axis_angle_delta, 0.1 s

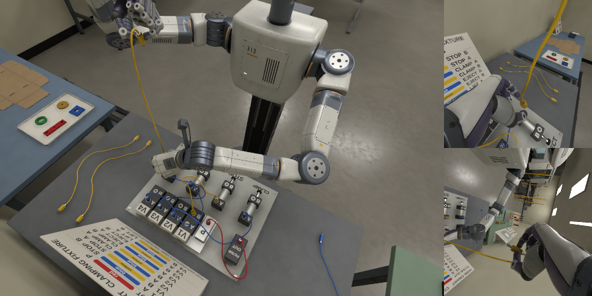R 487 -166 615, 63 53 -57, -64 77 0, 3, tips 17 34 106, 18 57 108, 7 45 63, -10 43 56, -22 42 51. L 530 -158 214, -42 -49 -76, -80 60 6, 21, tips 15 -22 124, 15 -72 125, 7 -43 74, -9 -40 66, -21 -39 59. Base. Camera 814 211 897, -51 -26 -82, -50 87 3

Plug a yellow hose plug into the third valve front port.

right position: 0.0 0.0 0.0; gripper: 0.0; thumb: -0.1 0.9 -0.5; index: 0.3 -1.2 -0.9; middle: 0.0 0.0 0.0; ring: 0.0 0.0 0.0; little: 0.1 -0.1 0.1
left position: -0.2 -0.5 0.3; rotation: 0.21 -0.97 0.10 0.5; gripper: 2.1; thumb: 0.0 0.0 0.0; index: 0.0 0.0 0.0; middle: 0.0 0.0 0.0; ring: 0.0 0.0 0.0; little: 0.0 0.0 -0.1
base: 0.0 0.0 0.0
